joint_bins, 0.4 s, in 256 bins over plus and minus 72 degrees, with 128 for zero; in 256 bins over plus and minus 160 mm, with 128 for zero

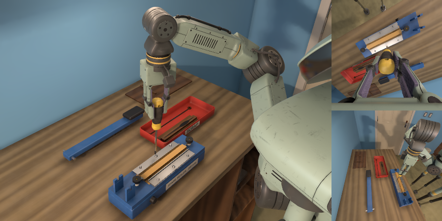R joints 38 112 -57 106 123 -113 91, 577 140 251, 0 0 -100, 16 99 0, 31. Torso joints 607. Base. Camera -89 557 793, 68 -46 -57, -53 -84 4

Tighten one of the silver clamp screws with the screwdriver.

128 128 128 128 128 128 41 46 127 128 128 128
